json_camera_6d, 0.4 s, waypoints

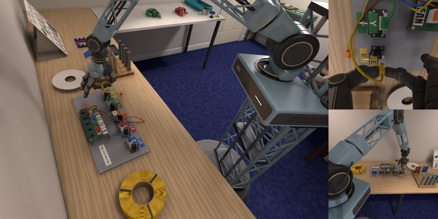R -350 -124 1002, -20 65 73, -85 26 -47, 7, tips 0 -19 158, 30 95 176, 0 11 160, -30 95 176. Base. Camera 762, 12 -68 -72
{"arm": {"position": [-0.350, -0.124, 1.002], "rotation": [0.493, 0.714, -0.497, -0.846, 0.260, -0.466], "gripper": 0.007, "thumb": [0.000, -0.019, 0.158], "index": [0.030, 0.095, 0.176], "middle": [0.000, 0.011, 0.160], "ring": [-0.030, 0.095, 0.176]}, "base": [0.000, 0.000, 0.000]}

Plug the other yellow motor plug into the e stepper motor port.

{"arm": {"position": [-0.351, -0.121, 1.004], "rotation": [0.483, 0.750, -0.453, -0.843, 0.258, -0.471], "gripper": 0.000, "thumb": [0.000, -0.004, 0.149], "index": [0.030, 0.099, 0.174], "middle": [0.000, -0.012, 0.146], "ring": [-0.030, 0.099, 0.175]}, "base": [0.000, 0.000, 0.000]}
